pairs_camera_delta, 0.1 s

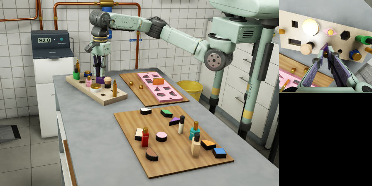R -181 -94 1323, -5 91 41, -79 -29 54, 11. Base. Camera 545, 5 -91 -41

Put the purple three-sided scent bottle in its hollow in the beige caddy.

position x=+0 y=+4 z=+2 grip=-11
